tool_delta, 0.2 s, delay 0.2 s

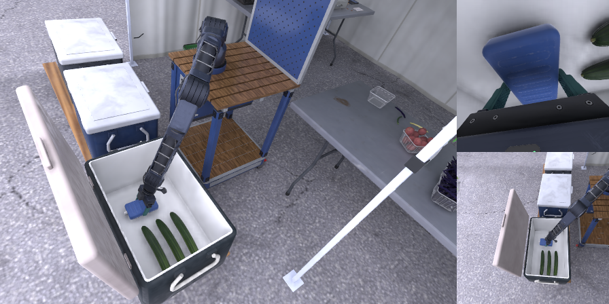R -224 1379 814, -29 94 -19, 54 0 -84, 92. Camera 1444, 13 72 68, 98 -18 0

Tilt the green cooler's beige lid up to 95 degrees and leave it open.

R520497504500500500496
